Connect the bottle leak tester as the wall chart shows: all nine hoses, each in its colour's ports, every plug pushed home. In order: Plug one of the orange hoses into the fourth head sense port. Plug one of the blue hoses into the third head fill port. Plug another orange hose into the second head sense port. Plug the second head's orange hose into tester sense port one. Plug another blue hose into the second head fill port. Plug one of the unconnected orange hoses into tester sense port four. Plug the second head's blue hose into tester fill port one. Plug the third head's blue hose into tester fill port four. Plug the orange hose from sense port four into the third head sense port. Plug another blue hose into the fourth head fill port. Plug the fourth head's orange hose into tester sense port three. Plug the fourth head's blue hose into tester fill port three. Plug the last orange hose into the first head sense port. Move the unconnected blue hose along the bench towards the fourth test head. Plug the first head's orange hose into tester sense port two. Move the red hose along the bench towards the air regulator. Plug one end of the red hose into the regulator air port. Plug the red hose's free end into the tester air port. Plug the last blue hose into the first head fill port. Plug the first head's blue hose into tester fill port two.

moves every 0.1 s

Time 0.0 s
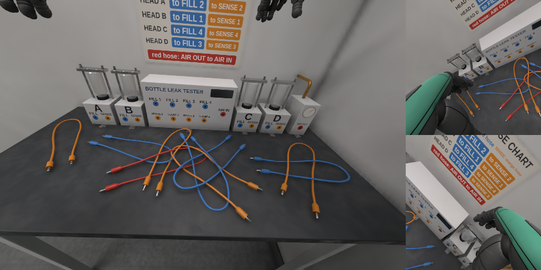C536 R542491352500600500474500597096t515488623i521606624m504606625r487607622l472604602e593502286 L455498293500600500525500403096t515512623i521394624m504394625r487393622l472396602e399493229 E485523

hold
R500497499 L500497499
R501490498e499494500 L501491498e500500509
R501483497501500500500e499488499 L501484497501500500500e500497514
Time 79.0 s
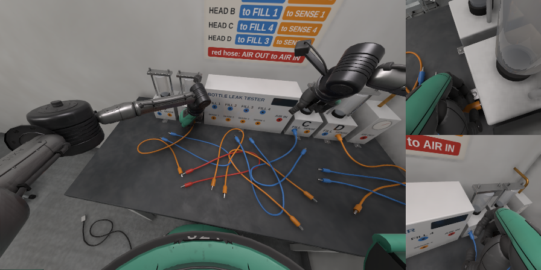C550 R579577336485597521582500557013t518527607i517567608m507543574r490540566l479540559e628531253 L493621365535589529594466492002t517465605i519443607m507454562r490457556l478458551e434556299 E500547

L502499508
L502498508
L503498509
L503499509
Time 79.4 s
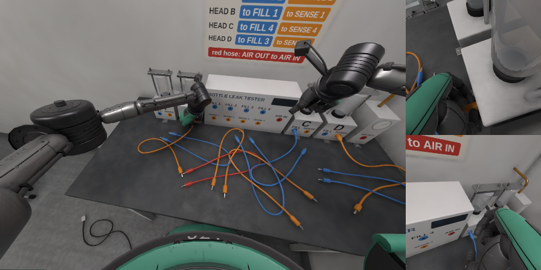C550 R579577336485597522582500557013t518527607i517567608m507543574r490540566l479540559e628531253 L494621367535589529594466492001t517465605i519443607m507454562r490457556l478458551e436556299 E500547

L503500507
hold
L502499506
L501499503
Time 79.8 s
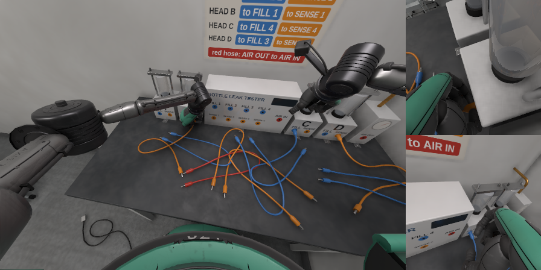C550 R579577336485597521582500557013t518527607i517567608m507543574r490540566l479540559e628531253 L494621367535589529594466492001t516465605i518443607m507454562r490457556l478458551e436556299 E500547

L500499500
L499499498
L499499496
L499499496
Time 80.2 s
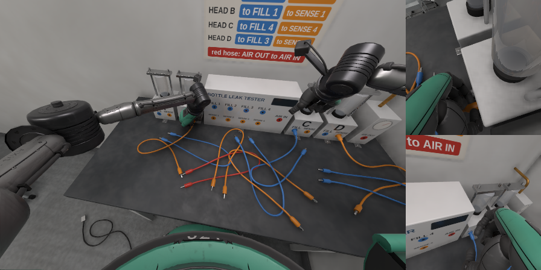C550 R579578336485597521582500557013t518527607i517567608m507543574r490540566l479540559e628531252 L493621365535589529594466491002t518465606i519443607m507454562r490457556l478458551e434556298 E500547

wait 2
L499499498t503486493i503514492
L499499499t500498499i500503499
Lt500501500i500499500
L500499498t500501499
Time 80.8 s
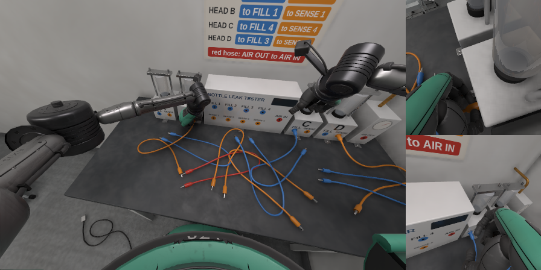C550 R579578336485597521582500557013t518527607i517567608m507543574r490540566l479540559e628531252 L493621366535589529594466491003t518466607i518442608m507454562r490457556l478458551e434556298 E500547

L498494492t500502499i500499499
L497487484t500503500i500498499e486493499
L495484474t499507501i499492500m500501503r500501502l500502502e479492497
L493484467500501500500t499505500m500501506r500501504l500501503e475494495
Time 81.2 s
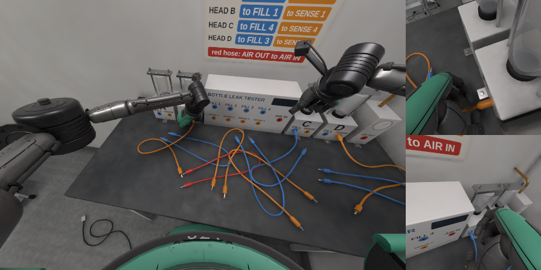C550 R579578336485597521582500557013t518527607i517567608m507543574r490540566l479540559e628531252 L492617361535589529594466491008t518469606i518440607m507454562r490457556l478458551e429554297 E500547

L491487465500510501500m499500507r500503505l501503504
L491491466500521503500m499500506r500502506l501501505
L492494471501530504500m500501505r500500504
L493496476502535504500m500501504r500499503l500500503e467489486
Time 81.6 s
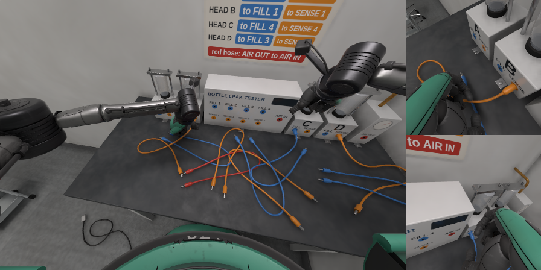C550 R579577336485597521582500557013t518527607i517567608m507543574r490540566l479540559e628531252 L489612345539590521589469466014t517473606i517433608m506456571r490460563l479460557e416552293 E500547

L494496479503537504500r500500502e467487484
L494497480503538503500l500500502e468489481
L494498482504538503500m500500501r500500501e469490479
L495500483504538502500e471491478
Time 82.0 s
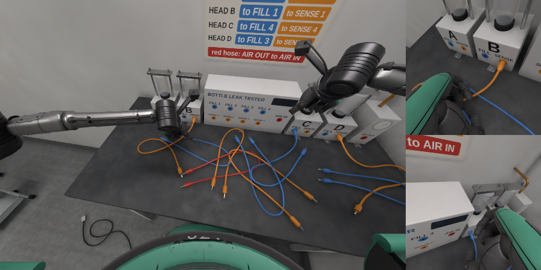C550 R579578336485597521582500557013t518527607i517567608m507543574r490540566l479540559e628531252 L486611336540591503558477422014t517473606i517433608m506456574r490460565l478461559e402547286 E500547

L495499483505538501500e472492476
L495499484505538500500e473492475
L495501484505538500500e478492477
L495501484505538499500
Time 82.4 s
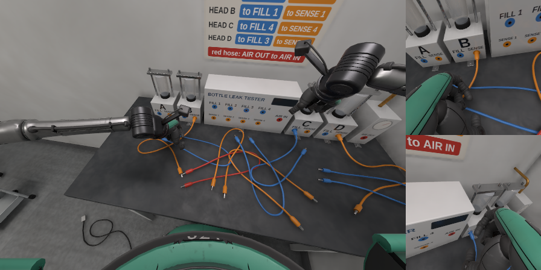C550 R579578336485597521582500557013t518527607i517567608m507543574r490540566l479540559e628531252 L484611328536592487507484402014t517473606i517433608m506456574r490459566l478460559e392544276 E500547

L495501484505538498500
L495502484504538498500
L496503485504537497500
L496504486503536496500
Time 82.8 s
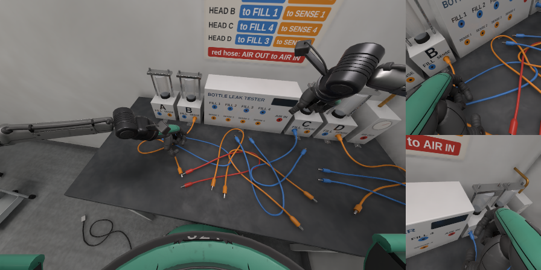C550 R579578336485597521582500557013t518527607i517567608m507543574r490540566l479540559e628531252 L482612322528593477459490409014t517473606i517433608m506456574r490459566l478460559e387541270 E500547

L496505486503534496500
L496506486503532496500
L496506486502529496500
L496508486501526496500
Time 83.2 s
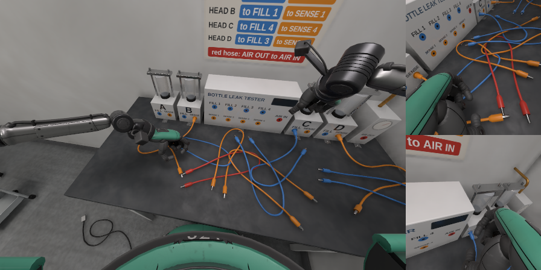C550 R579578336485597521582500557013t518527607i517567608m507543574r490540566l479540559e628531252 L480615314519593468418498443014t517473606i517433608m506456574r490459566l478460559e386543269 E500547

L496511486500518498500
L496513485500510499500
L498509489
L499504496500502500500
